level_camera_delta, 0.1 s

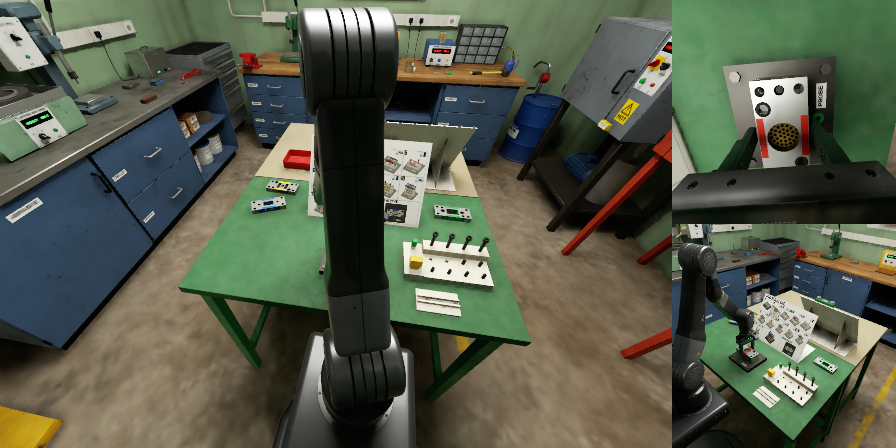R 44 612 522, 1 100 0, -16 0 -99, 68. Base. Camera 1538, 0 70 71, 100 0 0

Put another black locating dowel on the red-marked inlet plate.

R503492500500499500500 B500500500
